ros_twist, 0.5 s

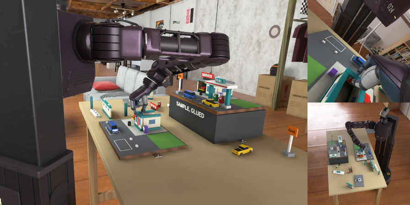R 309 -139 923, 2 0 -100, -68 73 -1, 3, tips 13 27 104, 14 46 105, 6 38 53, -9 35 47, -18 35 43. Base. Camera -456 -495 1187, 91 35 -25, 36 -93 3

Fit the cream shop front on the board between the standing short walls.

twist: {linear: {x: 0.000, y: 0.000, z: -0.001}, angular: {x: 0.00, y: 0.00, z: 0.00}}
gripper: {position: 0.013}
thumb: {thumb_x: -0.002, thumb_y: -0.039, thumb_z: 0.008}
index: {index_x: -0.006, index_y: 0.043, index_z: 0.010}
middle: {middle_x: 0.000, middle_y: 0.000, middle_z: 0.004}
ring: {ring_x: 0.001, ring_y: 0.000, ring_z: 0.002}
little: {little_x: -0.001, little_y: 0.000, little_z: 0.002}
cmd_vel: {linear: {x: 0.000, y: 0.000}, angular: {z: 0.000}}
